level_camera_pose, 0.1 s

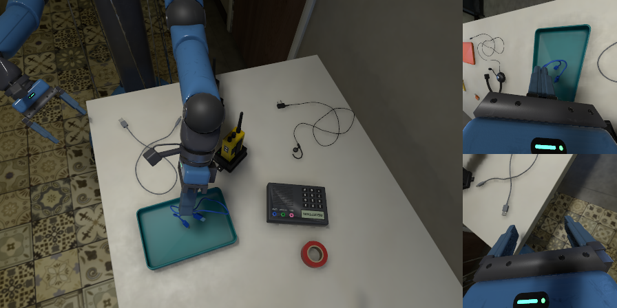R -385 728 461, 65 69 -31, -53 12 -84, 94. L -45 649 210, -15 81 -57, -20 54 82, 2. Camera 775, 7 88 47, 100 -8 0
R404682365565569469447512416094 L489662302485581443480554582002

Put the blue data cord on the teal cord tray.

L482670300486582444481553582000
